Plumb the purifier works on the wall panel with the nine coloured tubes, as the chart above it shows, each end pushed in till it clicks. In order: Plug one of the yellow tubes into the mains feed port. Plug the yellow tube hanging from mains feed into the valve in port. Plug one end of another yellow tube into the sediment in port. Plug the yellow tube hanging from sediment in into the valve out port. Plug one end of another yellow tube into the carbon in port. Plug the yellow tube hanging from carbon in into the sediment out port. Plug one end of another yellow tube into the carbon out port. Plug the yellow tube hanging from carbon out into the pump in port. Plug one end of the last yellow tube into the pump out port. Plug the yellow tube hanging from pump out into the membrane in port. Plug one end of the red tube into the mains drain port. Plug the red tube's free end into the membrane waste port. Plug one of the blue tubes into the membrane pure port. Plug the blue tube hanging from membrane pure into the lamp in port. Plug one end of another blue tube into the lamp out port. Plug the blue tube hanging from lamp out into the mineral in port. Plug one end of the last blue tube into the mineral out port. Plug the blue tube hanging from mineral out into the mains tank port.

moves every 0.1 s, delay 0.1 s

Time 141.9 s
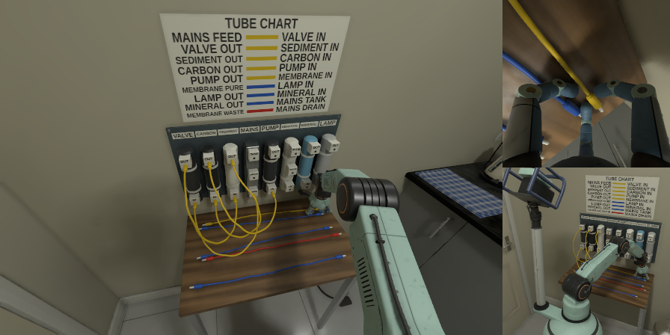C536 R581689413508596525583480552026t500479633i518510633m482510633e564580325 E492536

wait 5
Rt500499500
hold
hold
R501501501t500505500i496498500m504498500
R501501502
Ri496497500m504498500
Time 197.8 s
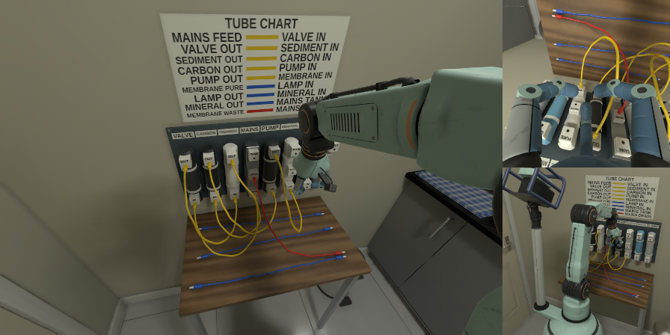C536 R546604359512597520405505531026t500479633i518511633m482510632e548518263 E492536

R544547507492525498500
R541549508492524498500
R537551507492524498500
R534554505492524498500
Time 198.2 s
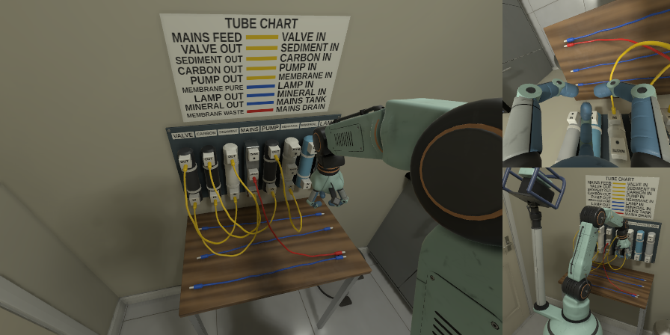C536 R565626362518598502423513562026t500479633i518511633m482510632e551526282 E492536

R531555504492524498500
R530557503493524498500
R528558502493524498500
R525557500493523498500
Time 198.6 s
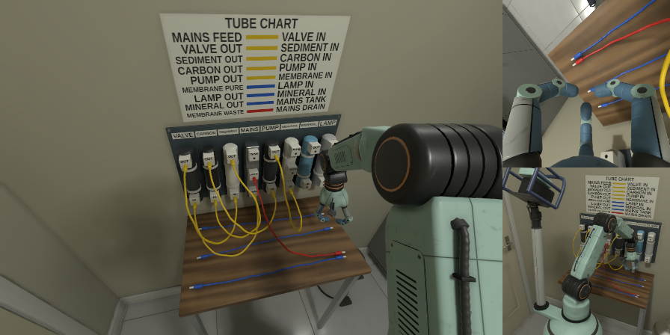C536 R578650362518597483450523583026t500479633i518511633m482510632e557540301 E492536

R520552499494520498500
R516545498495517499500
R510532497496513499500
R506521498497508499500
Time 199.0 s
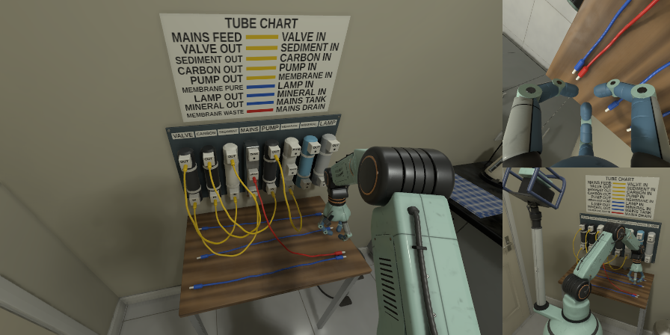C536 R585670361514595471474532591026t500479633i518511633m482510632e563555313 E492536

R502510499499504500500
hold
hold
hold
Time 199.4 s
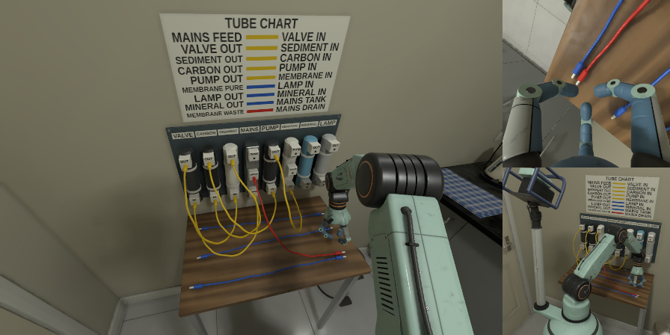C536 R585672361513594469477533592026t500479633i518511633m482510632e564557315 E492536

hold
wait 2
R501506498504500501500
R503514495509500502500
R504522491514500503500
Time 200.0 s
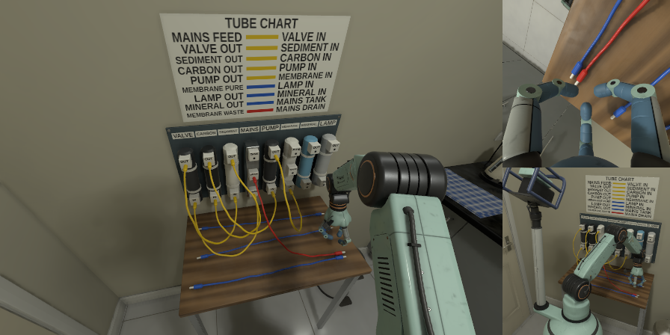C536 R586675360511596475477527593026t500479633i518511633m482510632e565556313 E492536

R505527490516501504500
R504525492513501503500
R502520496508500501500
R500513499
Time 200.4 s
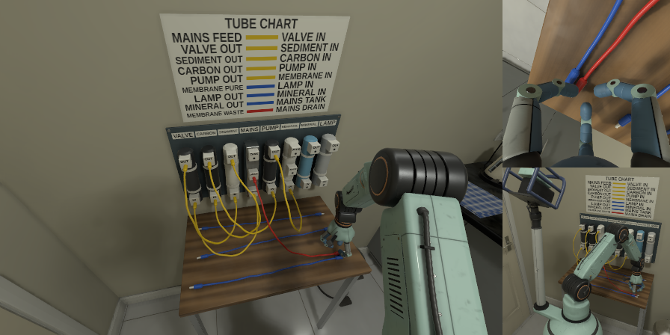C536 R587686357507600493477508597026t500479633i518511633m482510632e567554311 E492536

R500507502501500500500
R499503508
R498502513
R497502515
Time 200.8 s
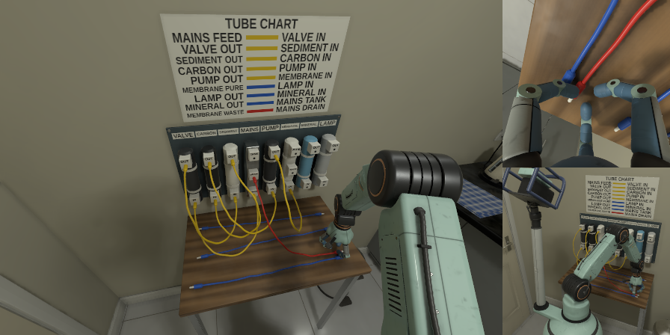C536 R587687360507600494477507597025t500480631i518511633m482510632e568556313 E492536

R497502515
R497502513t500498503
R497501510501499500500
R496500502502494498500
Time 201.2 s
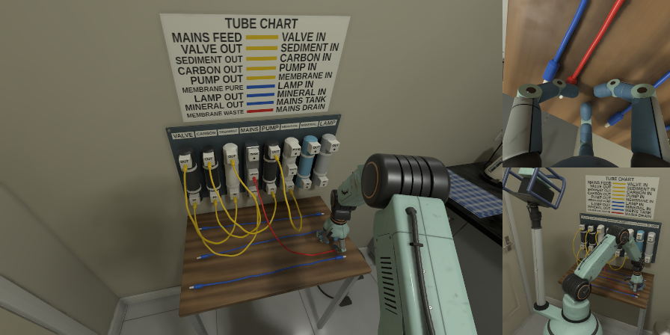C536 R585688366507600494476507597026t500479633i518511633m482510632e567558315 E492536

R495499495502489496500t500500499
R493500491502485494500
R493502491503485494500
R495505494502490496500
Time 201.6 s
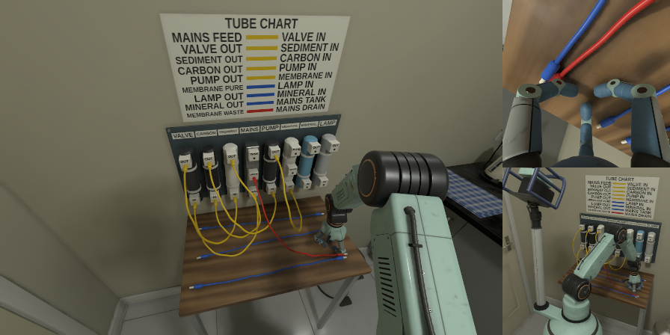C536 R583688363515599500458506591026t500479633i518511633m482510632e563555313 E492536

R497506497501495498500
hold
Rt500500501
hold
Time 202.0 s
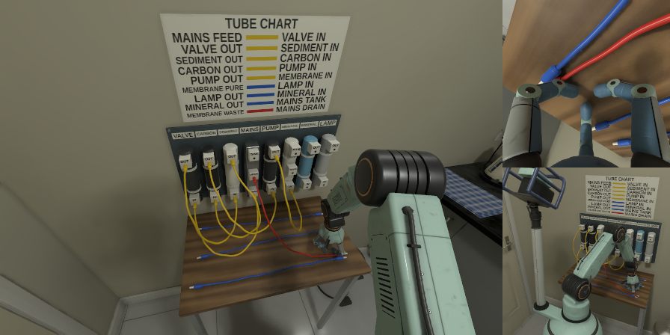C536 R582689362517598502454507589025t500479632i518511633m482510632e562555313 E492536

hold
Rt500499502
hold
Rt500498502
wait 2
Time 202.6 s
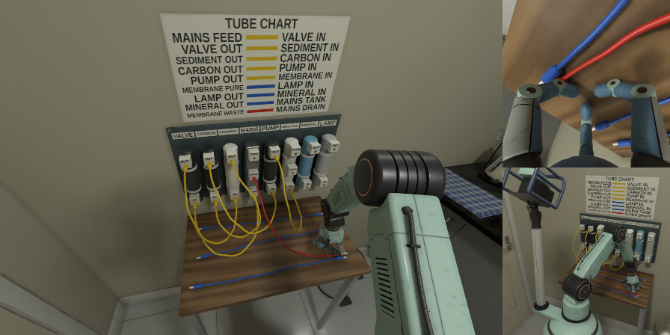C536 R582689362518598501454507589025t500480632i518511633m482510632e562555313 E492536

R501501500
R501497500
R502489501
R503479502
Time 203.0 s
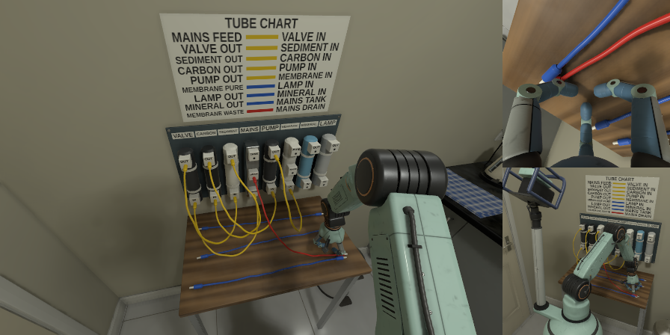C536 R583686362517599502454506589026t500478634i518511633m482510632e562553312 E492536

R504473503t500501499
R505472503
R504476503
R503483502
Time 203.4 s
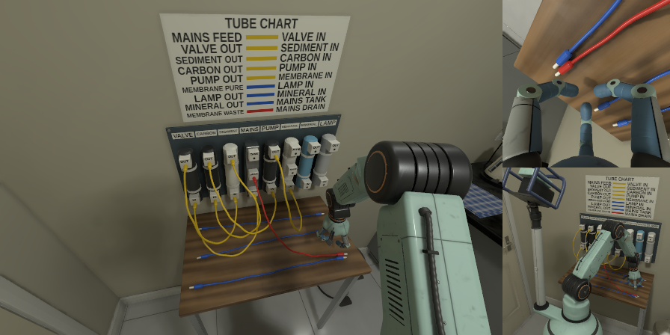C536 R584675364517599502454506589026t500479633i518511633m482510632e562547307 E492536

R502491501
hold
hold
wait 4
R502505497499505502500
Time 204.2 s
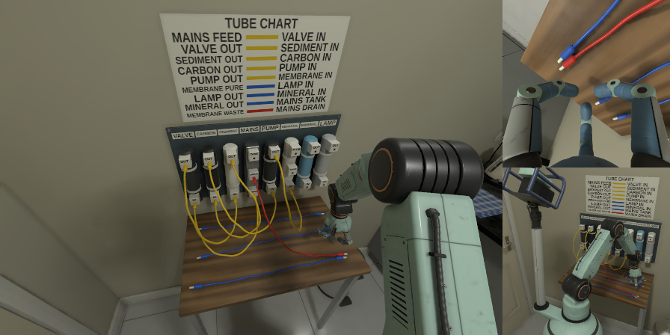C536 R585673364517599502454506589026t500479633i518511633m482510632e562546306 E492536

R504512493499510503500
R507518488498515505500
R508523484497519506500
R507523486498518505500
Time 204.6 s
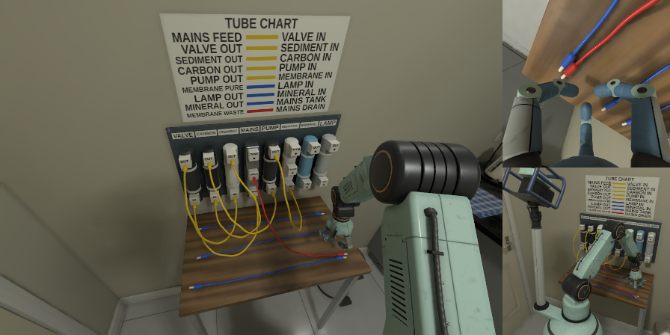C536 R587679360511599497470506595026t500479633i518511633m482510632e566550309 E492536

R506521489498514504500
R503516494
R501511499500502501500
R500505504
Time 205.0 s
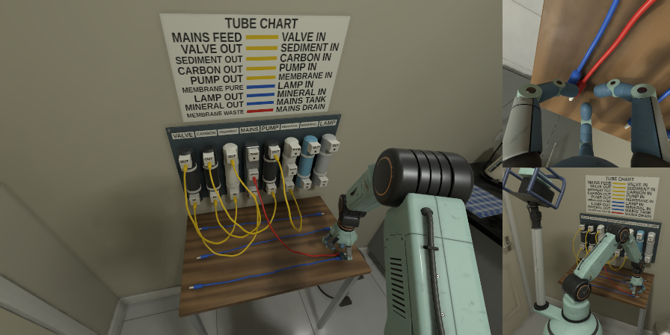C536 R589687356506600493486508599026t500479633i518511633m482510632e569554311 E492536

R499502508
R499502513
R499502516t500499502
R499502516
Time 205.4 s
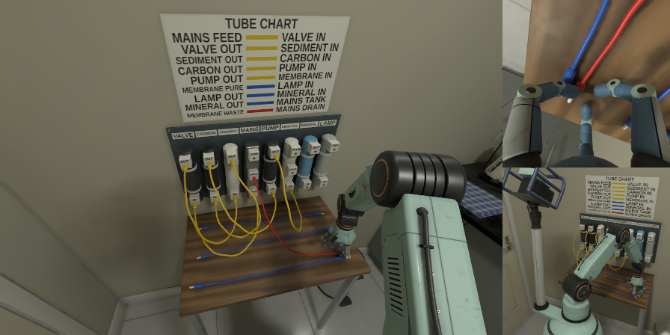C536 R588687360505600493486507599025t500480631i518511633m482510632e569556313 E492536

R499502515t500498503
R499501512
R498501508501498499500
R495499501504492497500t500500499
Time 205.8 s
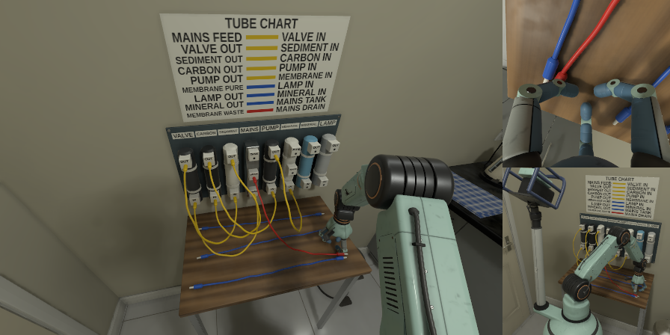C536 R588688365506600493486507599026t500479634i518511633m482510632e568559315 E492536

R493499494508487496500
R492500491509484495500
R493502490509484494500
R495505494506489496500
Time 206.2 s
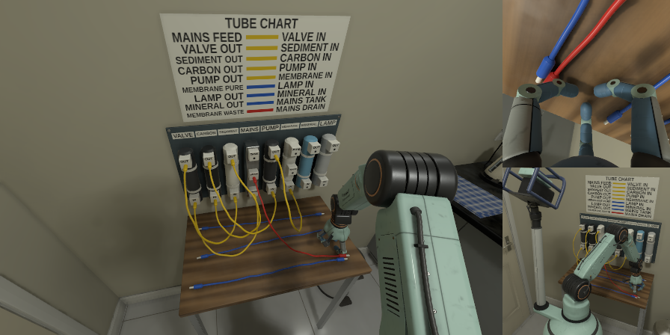C536 R585688364512599506467498594026t500479632i518511633m482510632e565553311 E492536

R497507497502495499500
Rt500499501
R501503500501500500500
Rt500499501
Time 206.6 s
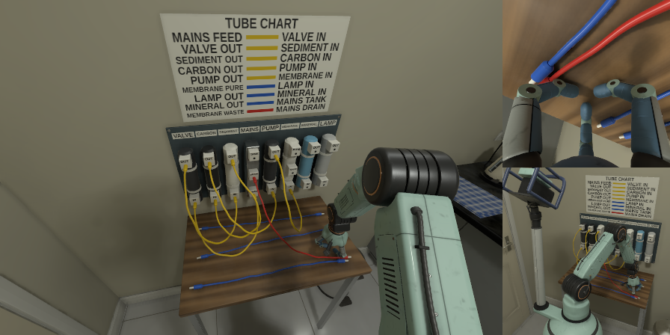C536 R584689362514598511460496592025t500479632i518510632m482510632e564553311 E492536

hold
Ri501500501
hold
hold
R501499500
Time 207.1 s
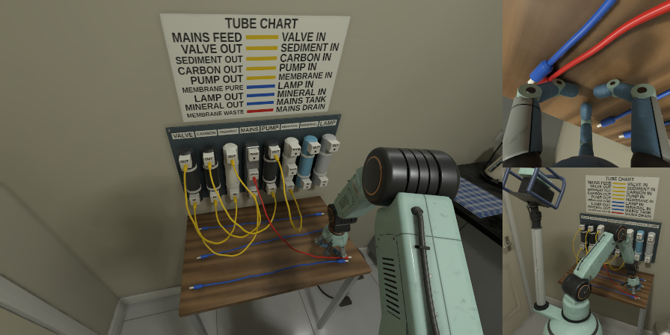C536 R584689362514598511460495591025t500479633i518510632m482510632e564553311 E492536

R501496500i502501502
R500489500499502500500i501501501
R500482498498505501500
R502477494496509502500i499500499
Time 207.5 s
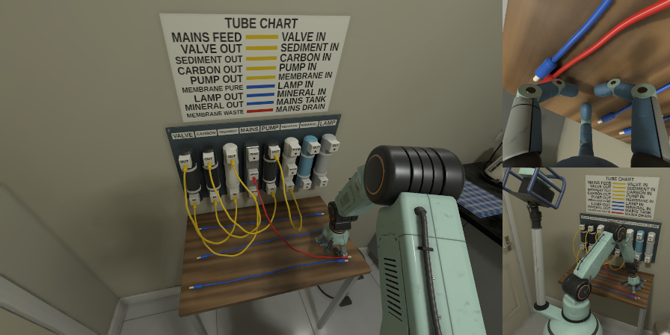C536 R584685362514599509463496593027t500479633i519511633m482510632e564550309 E492536

R505475490495513503500
R508477487494515504500
R509481485494515505500
R508487487495512504500
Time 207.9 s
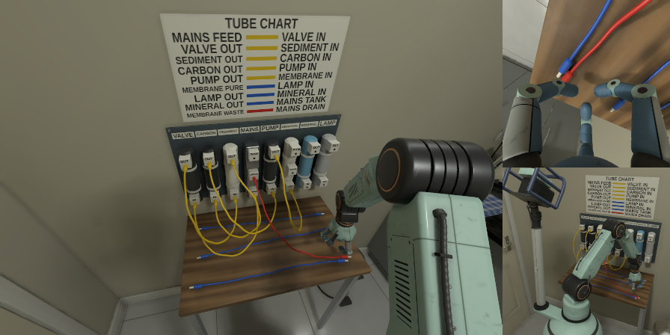C536 R587675356509600499483502599026t500478633i518511633m482510632e566545304 E492536

R506493490496507502500
R503498495498503501500
R501500498
hold
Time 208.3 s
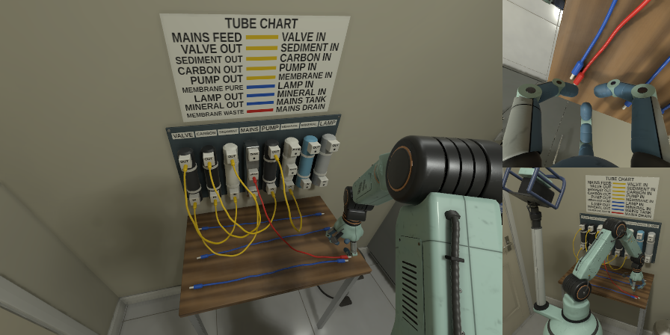C536 R589673353507600495490505599026t500478633i518511633m482510632e567544303 E492536

hold
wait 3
R494504501501501500500
R487508501502501500500
R479514501503501500500
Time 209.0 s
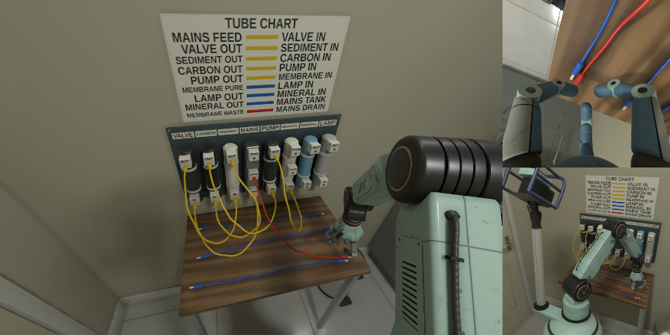C536 R587674354507600496490504599026t500478633i518511633m482510632e566544304 E492536

R474517501504502500500
R472519501504502500500
R474519501504502500500
R481518500
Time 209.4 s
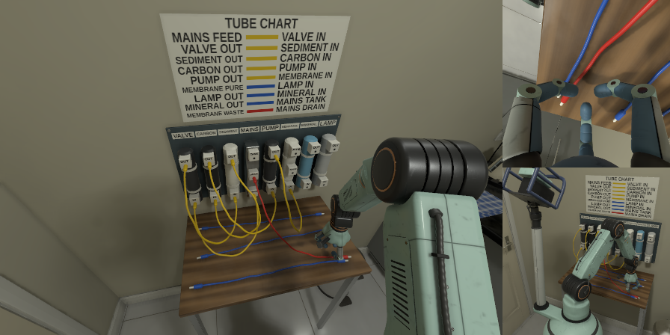C536 R576682354507600501493499600026t500478633i518511633m482510632e561547307 E492536

R488516499502501500500
R495514499
R498510500
R501506503
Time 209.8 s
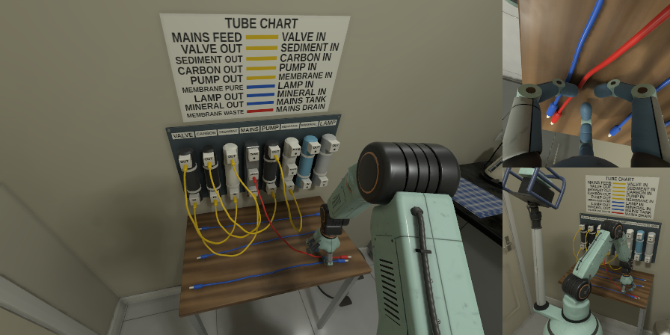C536 R571688354507600504494497600026t500478633i518511633m482510632e560550310 E492536

R502503506500499501500t500501499
R503502509
R505501511500499500500
R509501511500499499500
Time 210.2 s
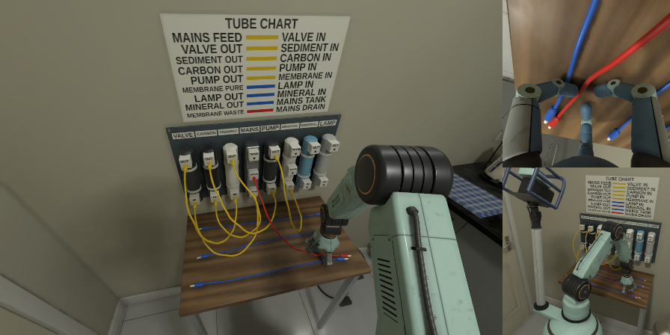C536 R572689357506600503493497600026t500478632i518511633m482510632e560552311 E492536

R512501509499499498500
R513500507498498498500
R514500507499498498500t500501501
R514500506498498497500
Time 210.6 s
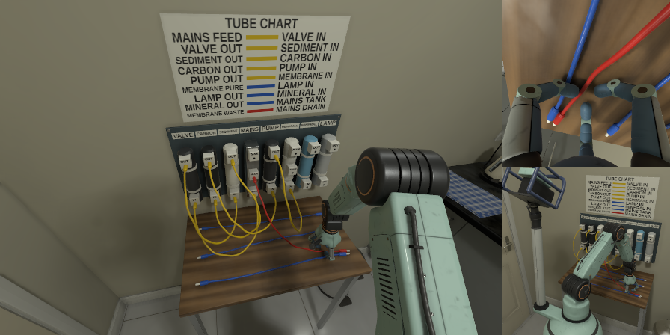C536 R577689360509600501491500600026t500479632i518511633m482510632e562554313 E492536

R513500504498498497500t500500501
R512500502497499497500
R511500501497499497500
R509500501498499497500
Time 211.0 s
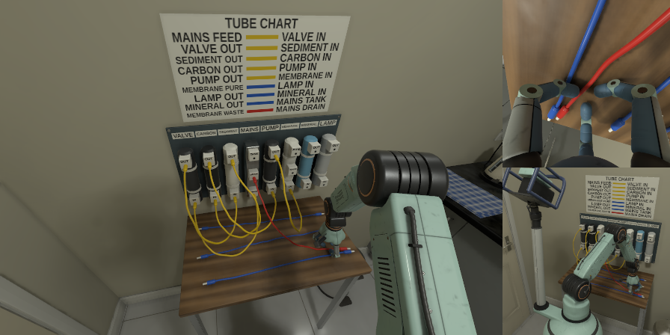C536 R583689361513599498489504599025t500480633i518511632m482510632e564556314 E492536

R507500500499499497500t500499500
hold
R501500500499500500500
Ri501500501
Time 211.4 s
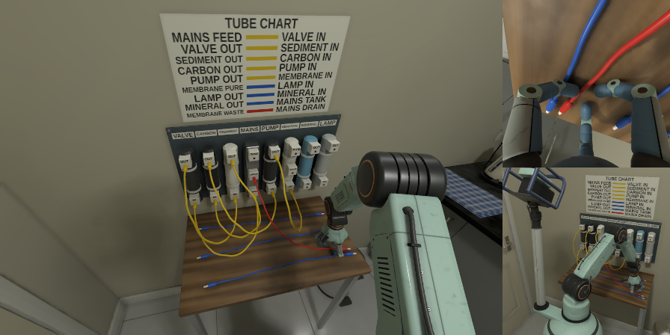C536 R585689362516599496488506599026t500479633i518511632m482510632e564557314 E492536

hold
hold
R502500500498501501500
R504499500496502502500
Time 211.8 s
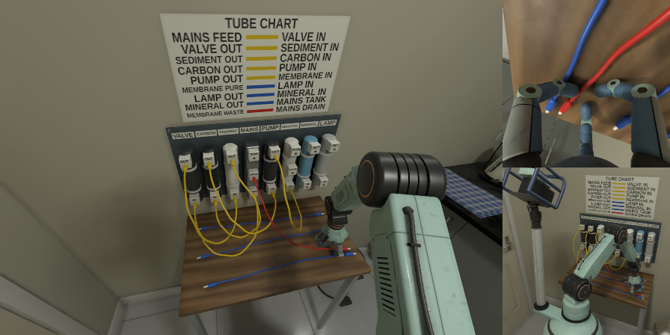C536 R585689362515599495488506599026t500479633i518511633m482510632e564557314 E492536

R508499499496502502500
R511499499496502502500
R511500499496502502500
R509501499497501502500
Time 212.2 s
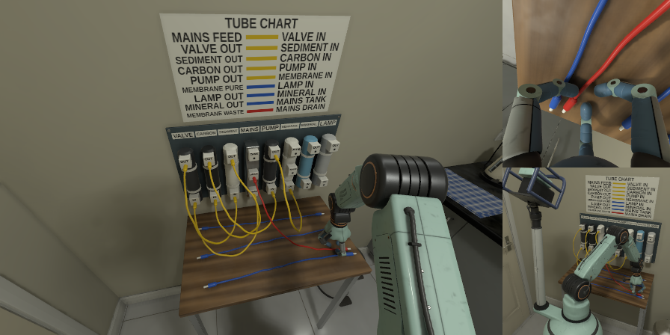C536 R589689361512599489491512599026t500479633i519511633m482510632e568559315 E492536

R506502499
R503502500
hold
R501501500i499500500
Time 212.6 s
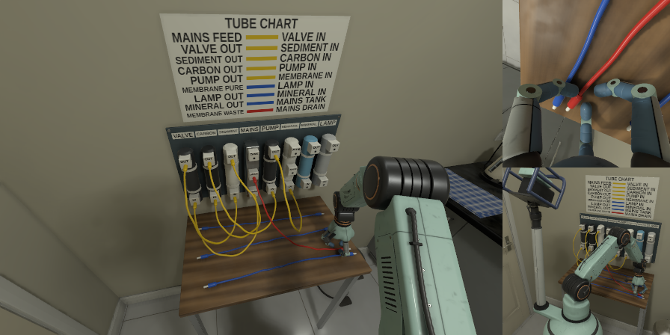C536 R591689361510599487491514599026t500479633i519510632m482510632e569560315 E492536

hold
hold
Ri500501500
hold
hold
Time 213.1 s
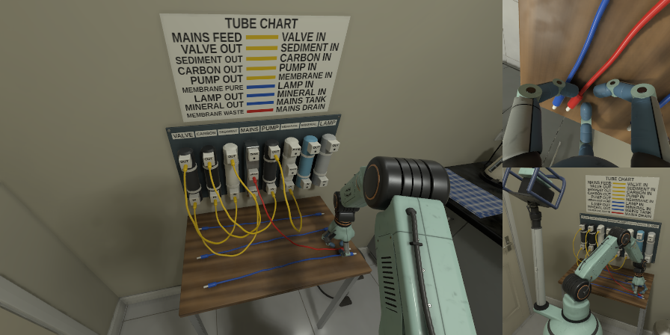C536 R591689361510599487491514599025t500479633i518510632m482510632e569560315 E492536

hold
R500501499t500505500i496498501m504498500
R500501498
Rt500505500m504498500
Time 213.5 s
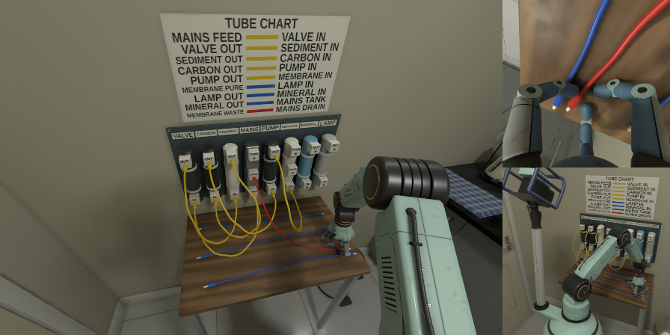C536 R591689361510599487491514599021t500481633i516510632m483510632e569560315 E492536

Rt500504499i496498500m504498500
R501501500t500504500i496497500m504498500
Rt500499500m504497500
R500501500i496498500m499500500
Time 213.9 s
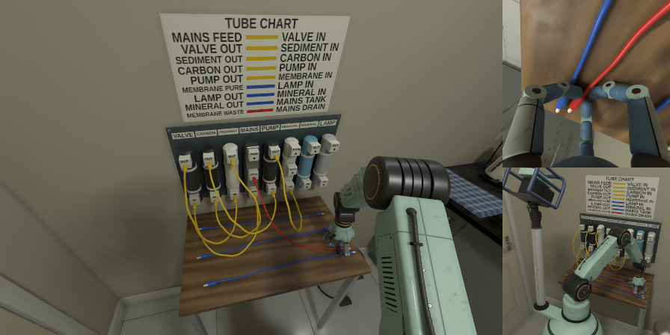C536 R591689360510599487491514599012t500486633i511507632m488508633e569560315 E492536

Ri496498501
R500501500i496498500
Ri496498500
Ri496497500
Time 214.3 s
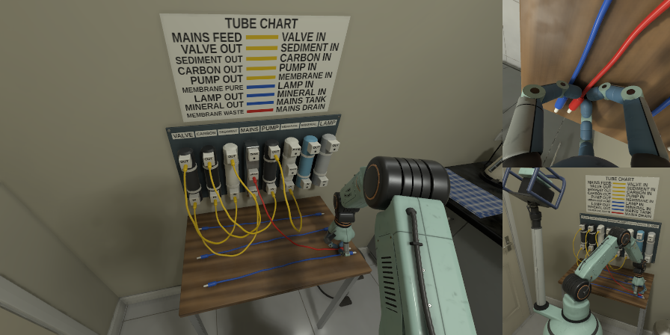C536 R591690360510599487491514599011t500484633i507504633m487508633e569560315 E492536

R500501500i496497500
Ri496497500
Ri495497500
Rt500507497i493496494m508495495
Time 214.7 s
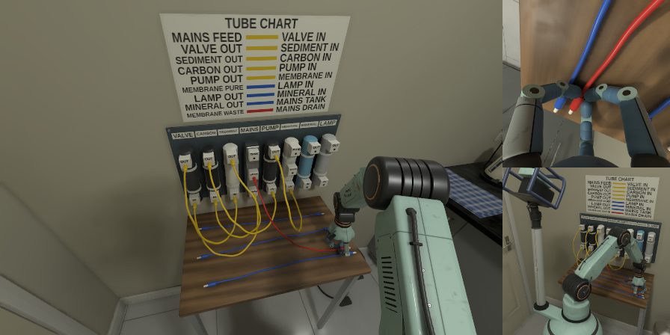C536 R591690360511599487491514599009t500483633i504502633m486508633e569560315 E492536

Rt500519487i480488477m522487480
Rt500527477i472484458m530482465
Rt500528475i470482455m528483466
Rt500524480i472483463m525485471
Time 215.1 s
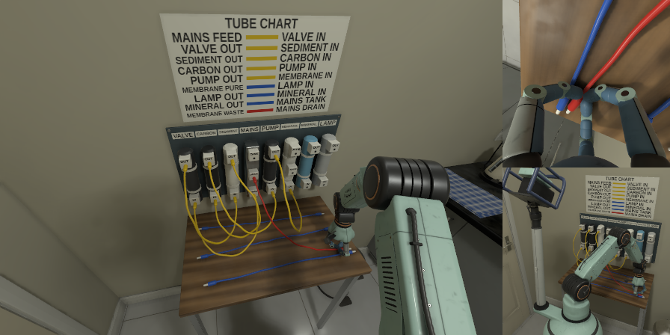C536 R591690360510599487491514599001t500487631i503502631m493505630e569560315 E492536

Rt500520485i474485471m522487476
Rt500518488i477486477m518489481
Rt500515491i480488482m515490486
Rt500515490
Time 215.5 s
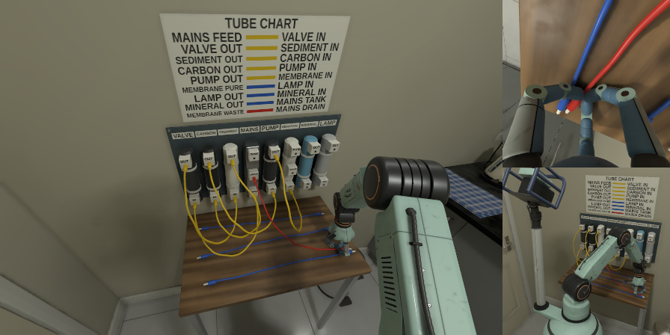C536 R591690360511599487491514599001t500487632i503503632m493505631e569560315 E492536

Rt500516489i479487479m516489483
Rt500519486i476485474m519488479
Rt500521483i474484470m522486475
Rt500522482i473483467m523486473
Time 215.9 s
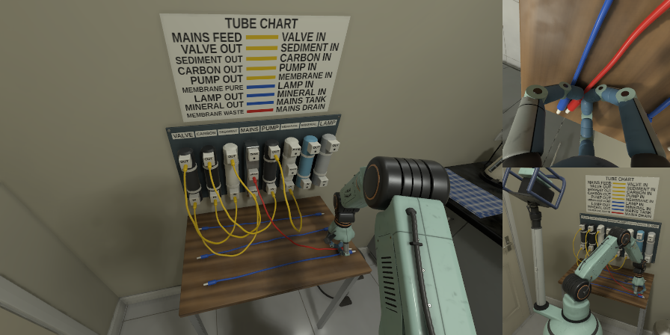C536 R591690360511599487491514599001t500487632i503503633m493505632e569560315 E492536

Rt500524479i471482462m525484468
R500499500t500526476i469481457m527483463
R500495501t500524479i470482462m525484468
R499488503500498500500t500521482i473483468m523486473
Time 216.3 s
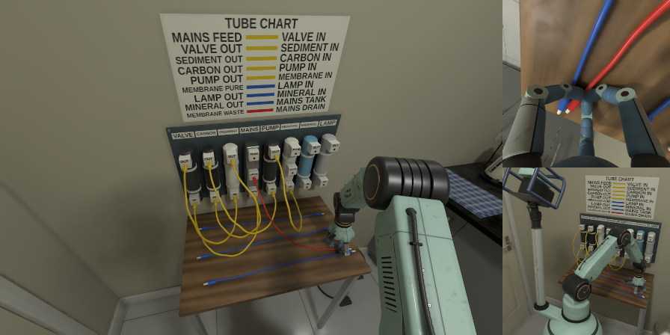C536 R591689360511599487491514599000t500488632i503503633m493505632e569560315 E492536

R496480505500494499500t500518486i476485475m519488479
R492472508500488499500t500515489i479487480m516490484
R488464510500482499500
R485459510500476498500i479486480m516489484
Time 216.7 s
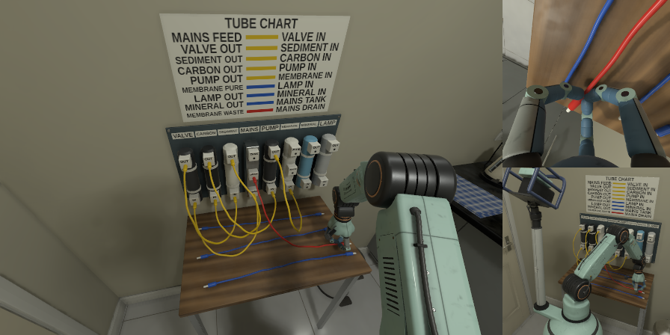C536 R589679363513598489479514597001t500488633i503503633m493506632e565553311 E492536

R482457510500472498500
R480455510500470498500t500517488i478486478m517488482
R479455509500469498500t500520484i475484472m521487477
R478455509501469498500t500523481i472482466m523485472
